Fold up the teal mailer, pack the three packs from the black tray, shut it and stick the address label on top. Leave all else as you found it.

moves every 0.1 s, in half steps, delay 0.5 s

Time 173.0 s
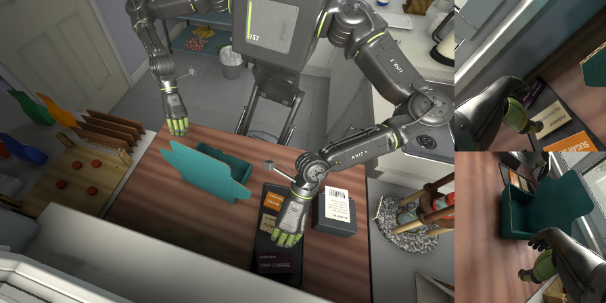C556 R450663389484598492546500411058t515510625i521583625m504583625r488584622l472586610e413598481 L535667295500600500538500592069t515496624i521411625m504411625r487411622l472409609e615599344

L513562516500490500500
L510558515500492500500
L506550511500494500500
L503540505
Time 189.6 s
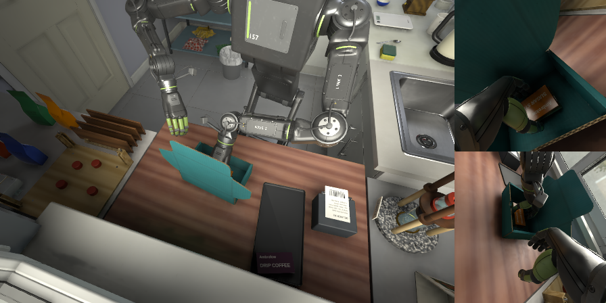C556 R449663389485598492546500411058t515510625i521583625m504583625r488584622l472586610e413598481 L484685350500600500546500589071t515497625i521410626m504411626r487411622l472407608e568621349

hold
L503472501
L504446503
L507424501
L515418499e511462478
L543434483500496500500e537464475
L575460466500492500500e569472476
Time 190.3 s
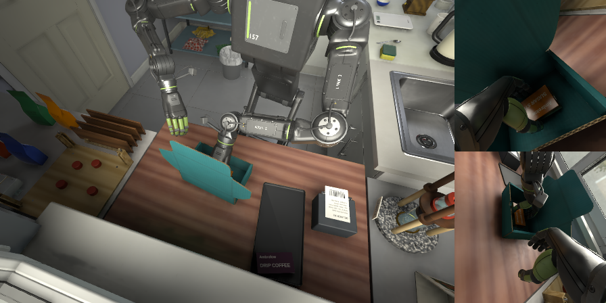C556 R449663389485598492546500411058t515510625i521583625m504583625r488584622l472586610e413598481 L484683350500600500546500589070t516496625i521410626m504411626r487411622l472409608e568620349

L592480456500490500500e588478481
L598490453500490500500
L599494452500490500500
L598498453500490500500
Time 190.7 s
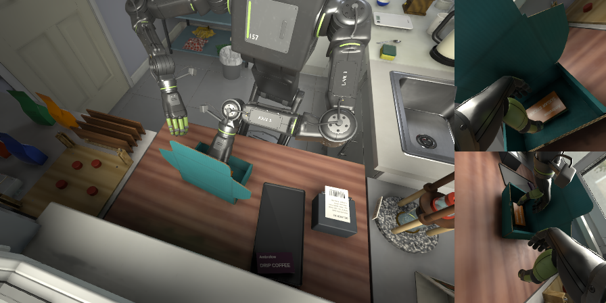C556 R449663389485598492546500411058t515510625i521583625m504583625r488584622l472586610e413598481 L488668349500600500545500589070t516496625i521410626m504411626r487411622l472409608e572613344

L598498453500490500500e596474509
L597496451500490500500e592468513
L594496446500490500500
L585498439500488500500
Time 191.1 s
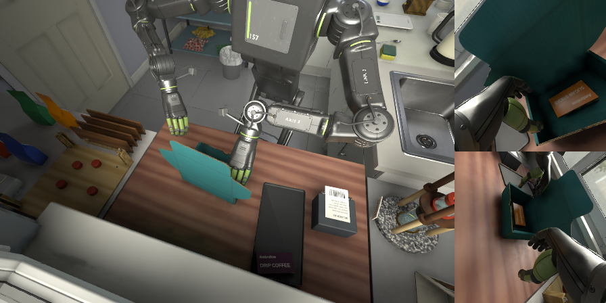C556 R449663389485598492546500411058t515510625i521583625m504583625r488584622l472586610e413598481 L512665337500600500537500593070t516496625i521410626m504411626r487411622l472409608e593609342

L560500422499484498500
L532500405499482498500
L507502396500482500500e477492487
L490504394500484500500
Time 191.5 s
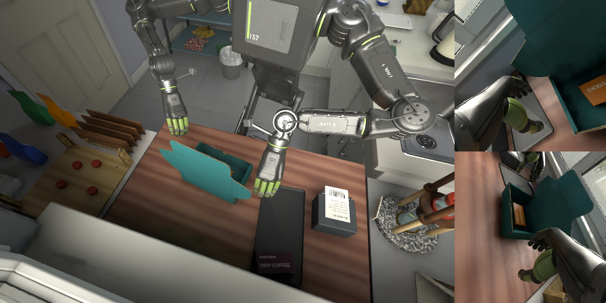C556 R449663389485598492546500411058t515510625i521583625m504583625r488584622l472586610e413598481 L532665326499600500530500595070t515496625i521410626m504411626r487411622l472409608e614603345

L483504395499484498500
L483504398497482499500
L483504398498482501500
L484502401498482501500
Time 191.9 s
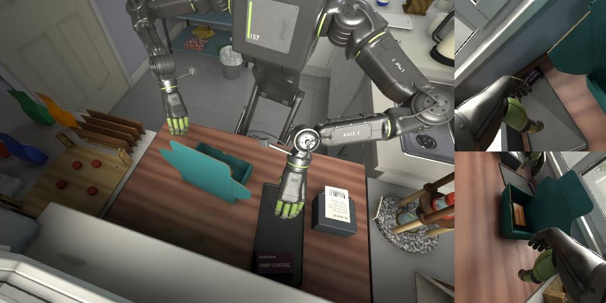C556 R449662389484598492546500411058t515510625i521583625m504583625r488584622l472586610e413598481 L538665305500600500517500598070t515496625i521410626m504411626r487411622l472409608e617600346

L487502418497486499500e431502486
L490502440497490499500e445498491
L494500469
L500498491
